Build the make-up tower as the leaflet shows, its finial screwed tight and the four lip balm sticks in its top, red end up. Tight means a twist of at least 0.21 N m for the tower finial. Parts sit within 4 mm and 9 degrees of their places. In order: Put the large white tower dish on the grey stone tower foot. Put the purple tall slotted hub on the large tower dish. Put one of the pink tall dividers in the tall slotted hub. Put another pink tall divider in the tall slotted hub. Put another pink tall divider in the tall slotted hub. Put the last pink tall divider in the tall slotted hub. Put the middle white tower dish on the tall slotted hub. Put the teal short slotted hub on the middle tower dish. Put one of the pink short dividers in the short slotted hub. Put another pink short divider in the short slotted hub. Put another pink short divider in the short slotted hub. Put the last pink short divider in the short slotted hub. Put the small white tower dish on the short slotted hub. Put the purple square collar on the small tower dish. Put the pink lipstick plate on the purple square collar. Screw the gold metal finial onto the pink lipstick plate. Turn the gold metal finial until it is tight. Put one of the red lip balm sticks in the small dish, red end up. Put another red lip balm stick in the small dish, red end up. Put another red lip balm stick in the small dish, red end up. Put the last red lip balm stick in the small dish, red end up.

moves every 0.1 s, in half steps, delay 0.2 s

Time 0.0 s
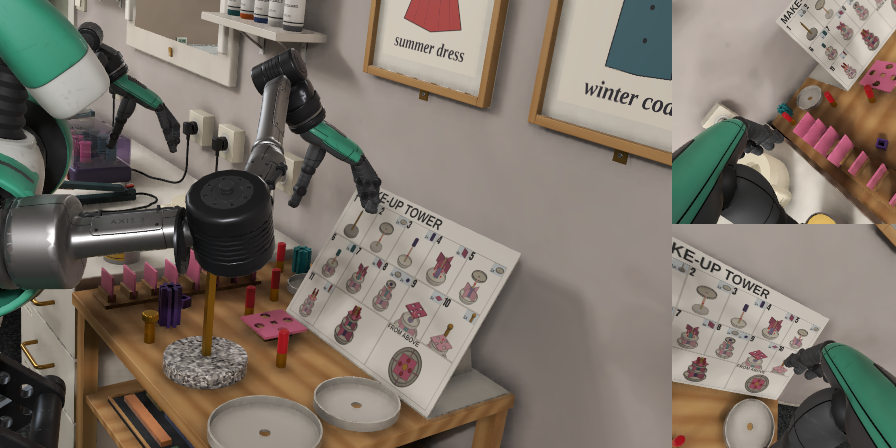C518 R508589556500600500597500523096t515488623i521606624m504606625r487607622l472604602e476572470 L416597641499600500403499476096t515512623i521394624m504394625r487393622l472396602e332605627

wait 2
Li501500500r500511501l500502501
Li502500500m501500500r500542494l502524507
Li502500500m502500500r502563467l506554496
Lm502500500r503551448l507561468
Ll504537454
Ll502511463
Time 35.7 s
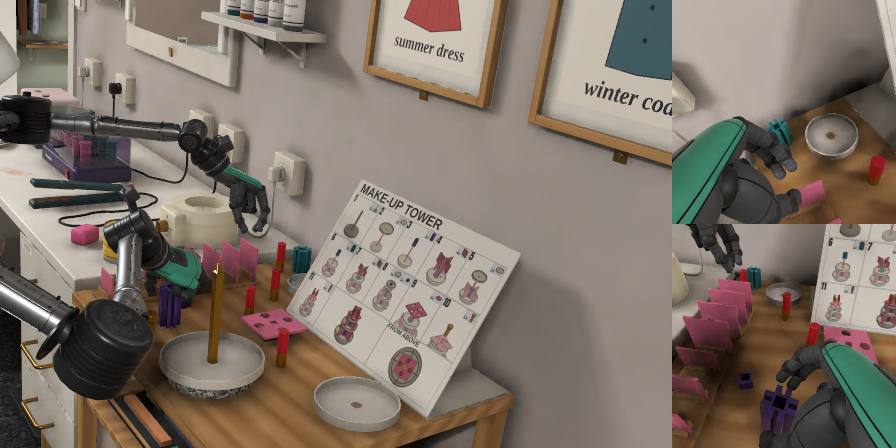C518 R442651594478586547591500541052t515513624i524580625m506580625r490540566l478539559e440619476 L471638655519594471418499443016t515469624i524438625m507438625r490460566l479461560e356593654

R500500500
Rt500505500i500495500m500495500
hold
Rt500505500i500495500m500495500
R500498500t500504500i500495500m500495500
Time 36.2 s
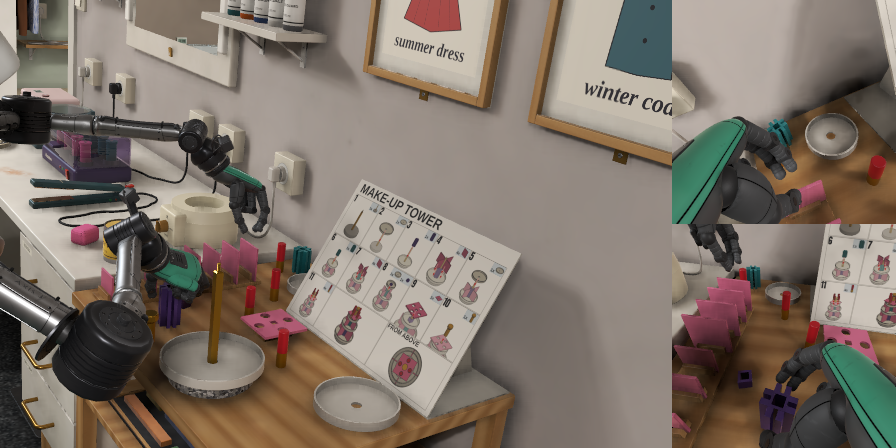C518 R442652594478586547591500541048t515515624i524578625m506578625r490540566l478539559e440619476 L471638655519594471418499443016t515469624i524438625m507438625r490460566l479461560e356593654

Rt500504500m500495500
Rt500504500i500496500m500495500
Rt500504500i500496500m500495500
Rt500499500i500496500m501500500
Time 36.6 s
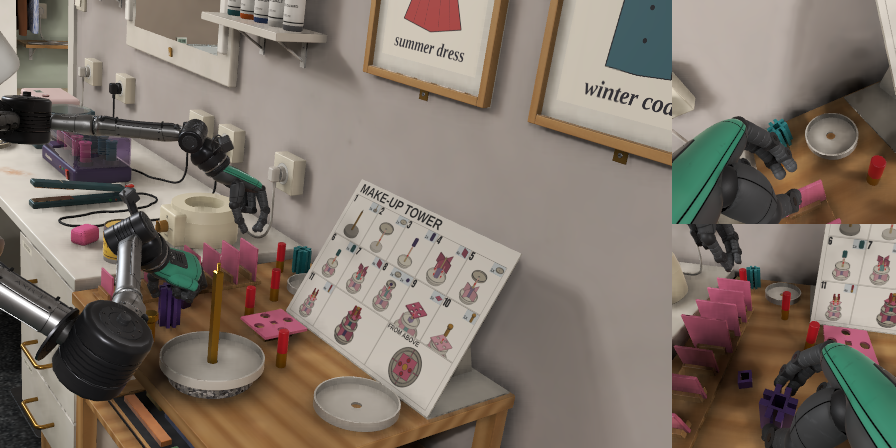C518 R442651594478586547591500541036t515520624i524572625m506571626r490540566l478539559e440619476 L471638655519594471418499443016t515469624i524438625m507438625r490460566l479461560e356593654

Rt500505499i500498500m500497499
Rt501517496i499494498m500493497r500501498l501500498
Rt502528492i499490497m499488495r500500497
Rt503529491i498488496m499486495l501500497
R500486498i499487497r500500497
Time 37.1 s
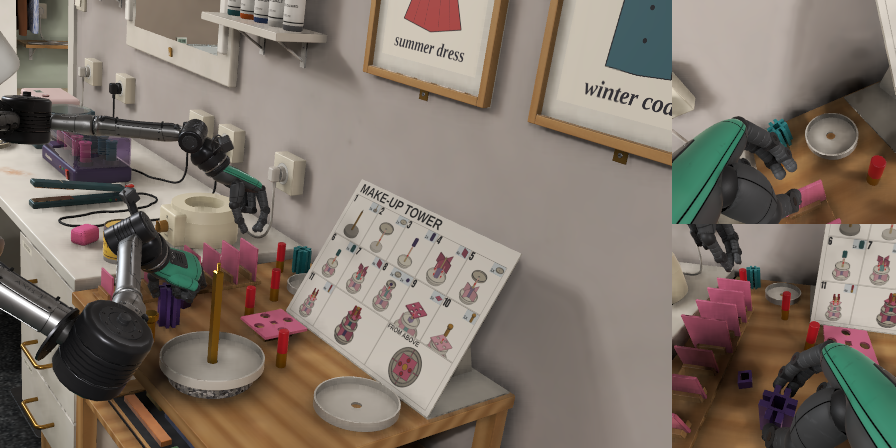C518 R442651594478586547591500541034t515521624i524570625m506570625r490540565l478539559e440619476 L471638655519594471418499443016t515469624i524438625m507438625r490460566l479461560e356593654

R500462496m500486495r500500497l501500498
R508438488500498498500r500500497l501500498
R515420472500496500500t502527492r500500497l500500498
R525410459500496500500
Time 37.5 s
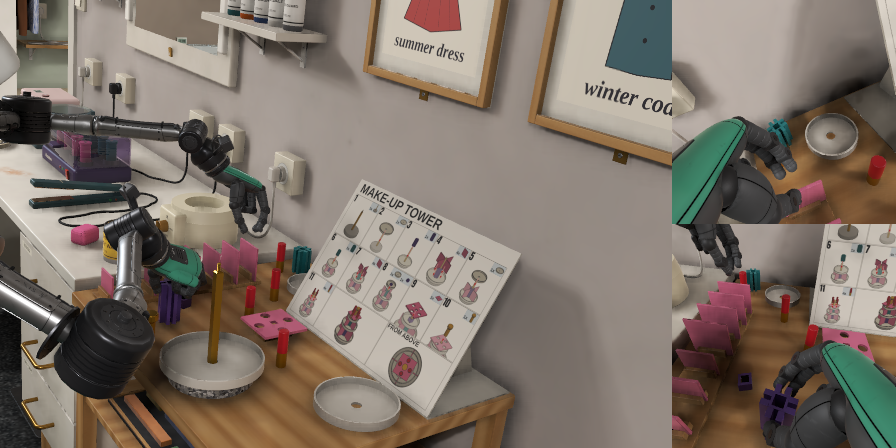C518 R442648594479586547591500541032t515523624i524570625m506570625r490540562l479539556e441617476 L471638655519594471418499443016t515469624i524438625m507438625r490460566l479461560e356593654

R527408453500494500500r500501497l500500498
R529406451500494500500
R529404451500494500500
R530406449500494500500r500501499l500501499
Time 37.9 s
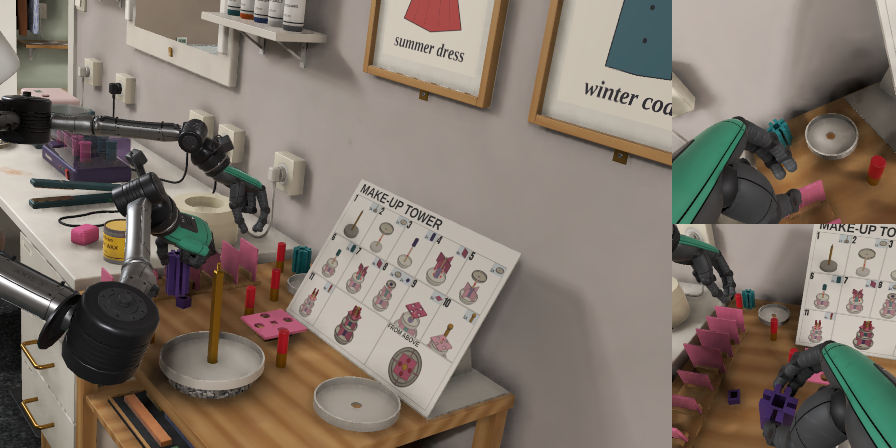C518 R447630586478586547590500544032t515523624i524570625m507570625r490540559l479540554e444608469 L471638655519594471418499443016t515469624i524438625m507438625r490460566l479461560e356593654

R530410445500492502500
R536418437
R542430427500494500500r499501499l500501499
R548446419500494500500
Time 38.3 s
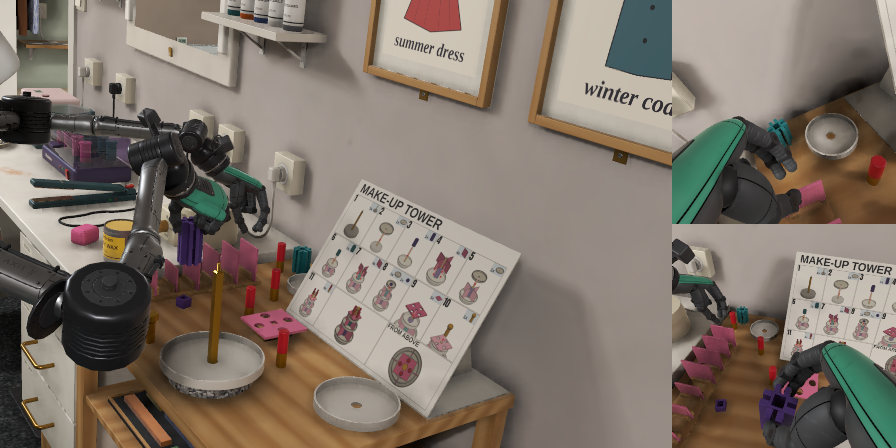C518 R453610575475585546588500548032t515523624i524570625m507570625r490541557l478540552e444599460 L471638655519594471418499443016t515469624i524438625m507438625r490460566l479461560e356593654

R551458414500494500500
R546476423498494500500
R532498443
R519510467500498500500
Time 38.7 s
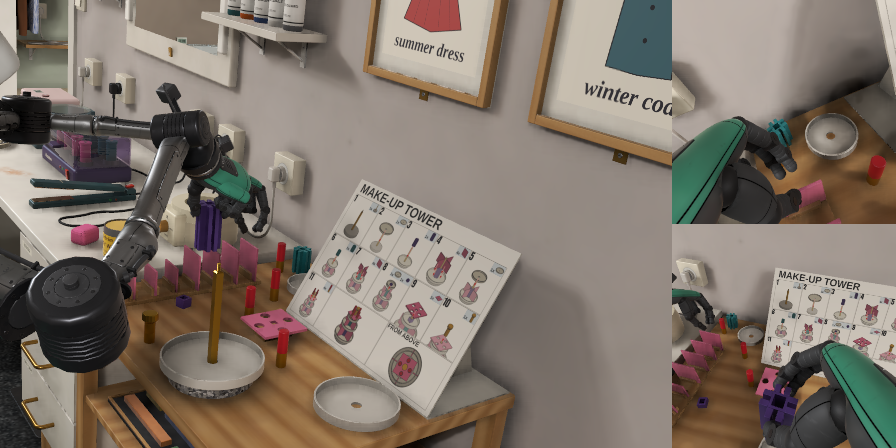C518 R463598558473585545586500551032t515523624i524570625m507570625r490542556l478541551e440593447 L471638655519594471418499443016t515469624i524438625m507438625r490460566l479461560e356593654

R508508488
R502502498
hold
hold
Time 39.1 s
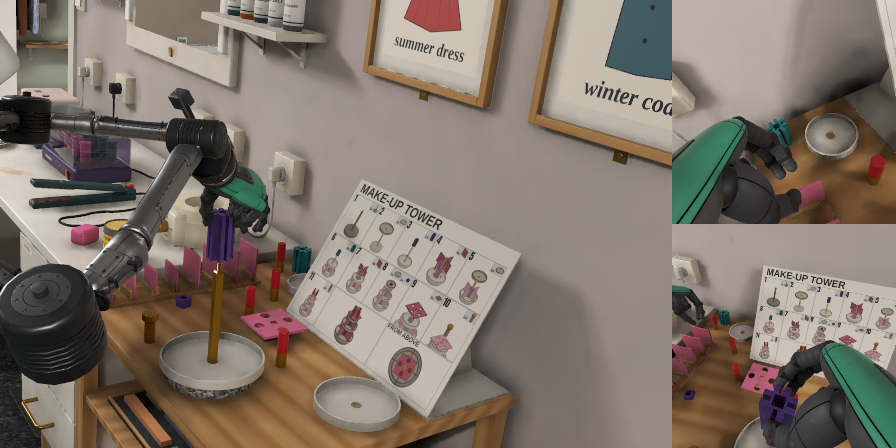C518 R468598549473585544585500553032t515523624i524570625m507570625r490542556l478541551e436593441 L471638655519594471418499443016t515469624i524438625m507438625r490460566l479461560e356593654

R500510500500500502500
R500520500
R500524500
R500522500t503528491i498486496r500501500
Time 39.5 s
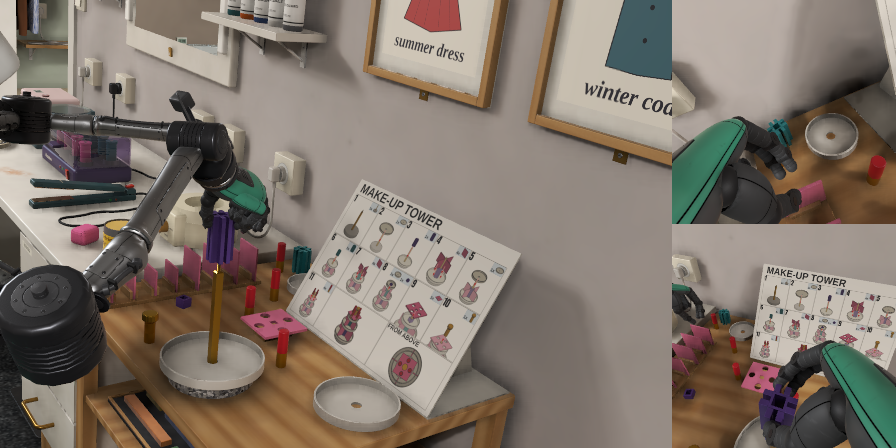C518 R468600549472585544585501553032t515523624i524570625m507570625r490542556l478541551e436594441 L471638655519594471418499443016t515469624i524438625m507438625r490460566l479461560e356593654

R500522500
R500522500500498500500
R498514500
hold
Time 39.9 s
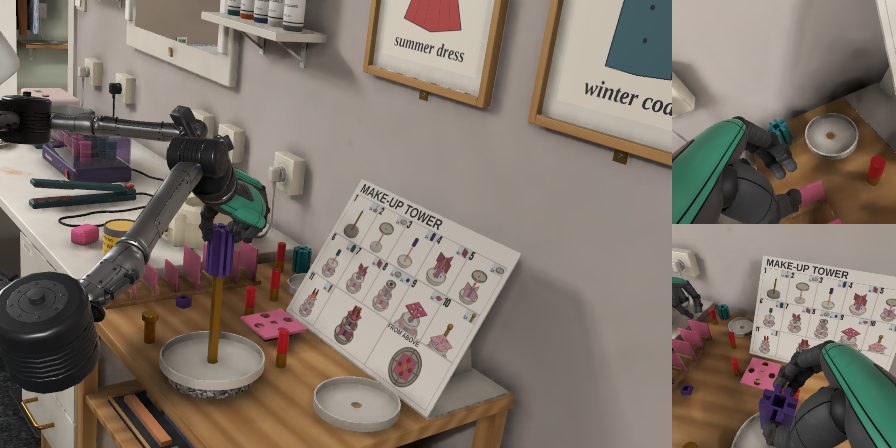C518 R468605549472585544585501553032t515523624i524570625m507570625r490542556l478541551e435595439 L471638655519594471418499443016t515469624i524438625m507438625r490460566l479461560e356593654

hold
hold
R500524500
R500550500
R500564498
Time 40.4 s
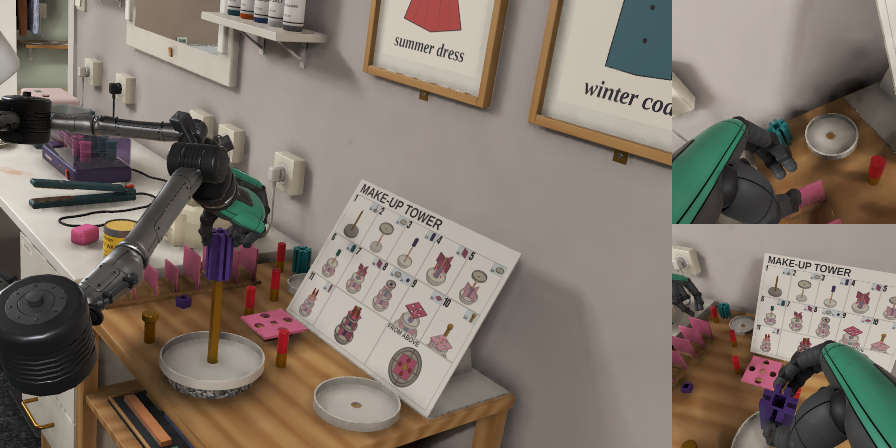C518 R468606549471585544584501554032t515523624i524570625m507570625r490543556l478541551e434596439 L471638655519594471418499443016t515469624i524438625m507438625r490460566l479461560e356593654

R500564498
R500566500
R498568500
R498568500
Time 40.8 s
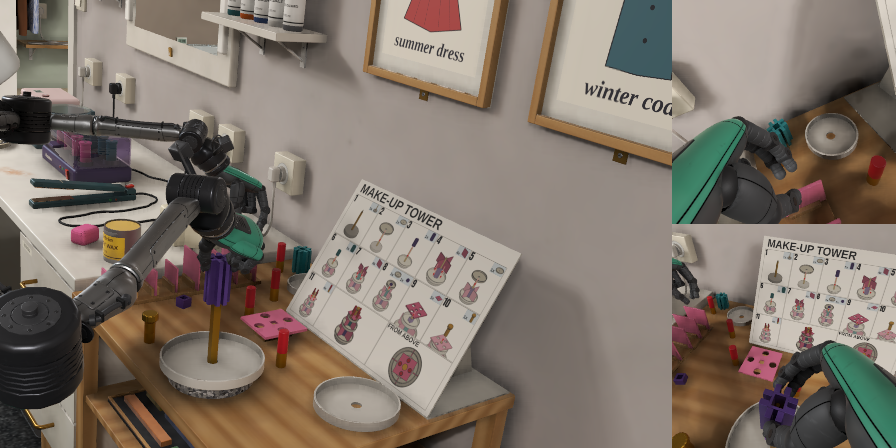C518 R468619549471585544584501554032t515523624i524570625m507570625r490543556l478541551e432599437 L471638655519594471418499443016t515469624i524438625m507438625r490460566l479461560e356593654

R500568498
R500562498
R500554500
R498542500
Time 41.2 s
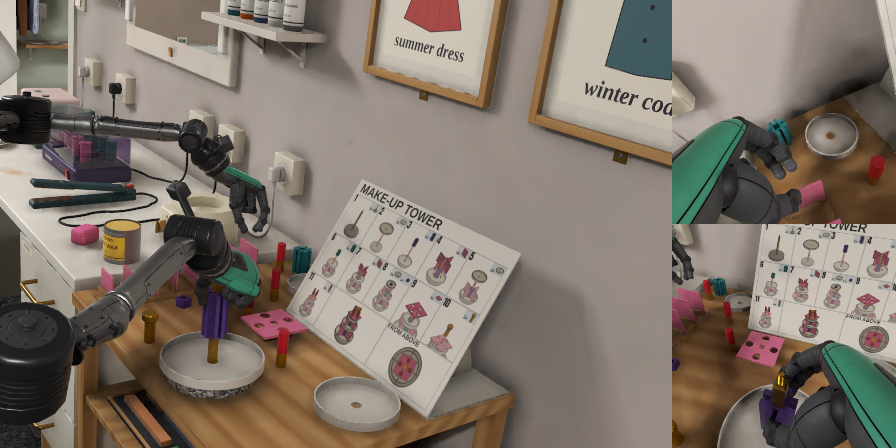C518 R468634549471585544584501554032t515523624i524570625m507570625r490543556l478541551e429603436 L471638655519594471418499443016t515469624i524438625m507438625r490460566l479461560e356593654

R498530500
R498516500
hold
hold
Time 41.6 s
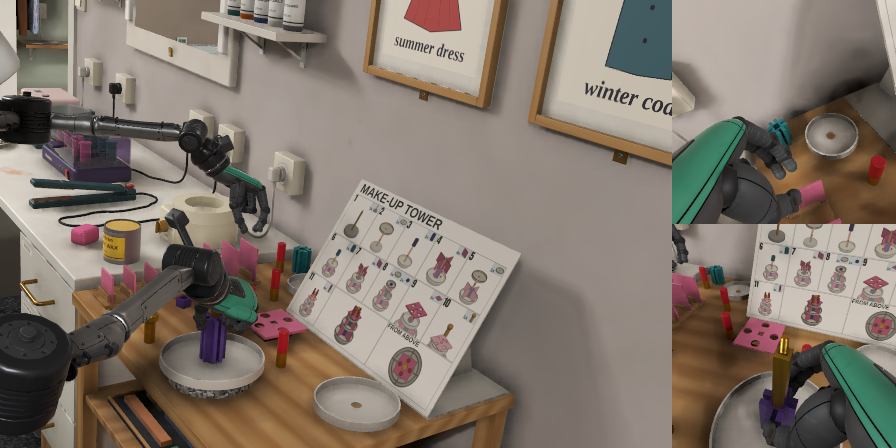C518 R468643549471585544584501554032t515523624i524570625m507570625r490543556l478541551e428606436 L471638655519594471418499443016t515469624i524438625m507438625r490460566l479461560e356593654

R500500498t504528491
hold
Rt502514497i499493499m499493498 L498508500
Rt499500500i500499500m500499500 L498524500
Rt499499500i500501500m500501500 L498536502
Rt499499500i500501500m500501500 L500538500
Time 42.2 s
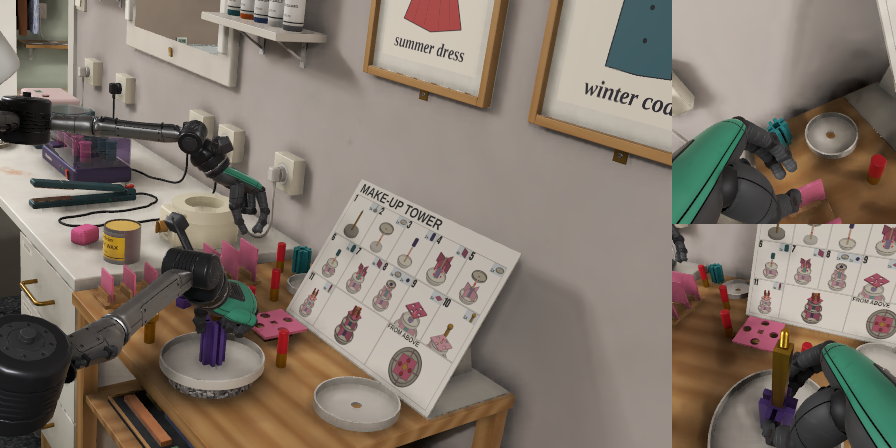C518 R468644549472585544584500554033t516522624i524570625m506570625r490543556l478541551e428606436 L471639655519594471418499443016t515469624i524438625m507438625r490460566l479461560e356593654

Rt500499500i500502500m500502500 L500532500
Rt500498500i500502500m500503500 L498532500
Rt500493500i500507500m500507500r500499502l500499501 L500524500
Rt499494500i500506500r500498506l501498505
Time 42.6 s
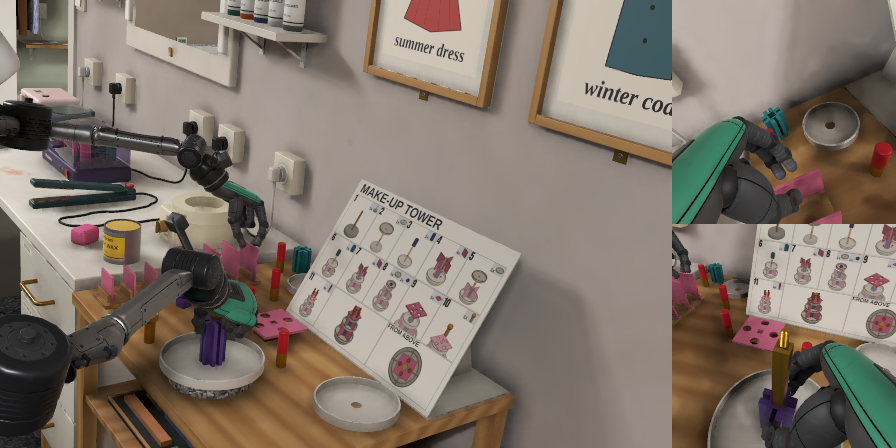C518 R468644549471585544584501554037t516520624i524573625m507573625r490543556l478541551e428606435 L471647655519594471418499443016t515469624i524438625m507438625r490460566l479461560e356596653

Rt500497500i500504500m500503500 L500502500500498500500
L498498500
Rr500500502l500500502
Rr500500502l500500502
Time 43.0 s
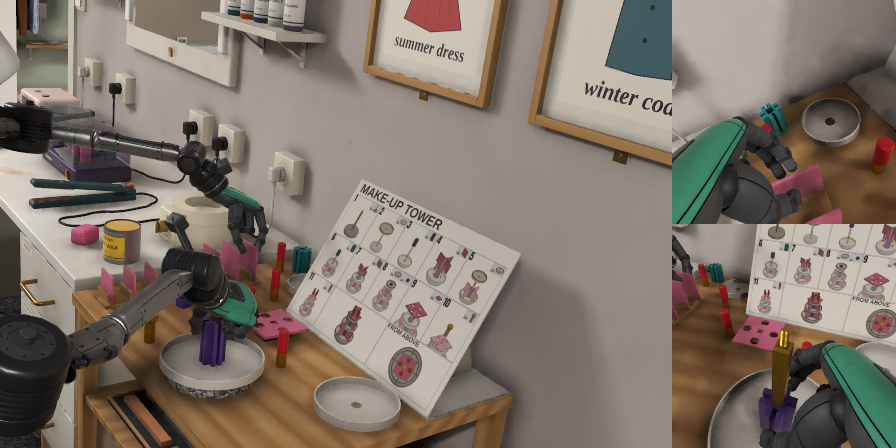C518 R468644549471585544584501554049t515515624i524578625m507578625r490541562l479539556e428606435 L471650655519594471418499443016t515469624i524438625m507438625r490460566l479461560e356597653

Rr500500502
R500496500r500500502l500500502 Lt500498500i500503500m500503500
R506476492r500500502 Lt500496500i500505500m500505500
R513456482500502498500 Li500505500
R529456471498502492500l501500501 Lt500496500i500505500m500505500
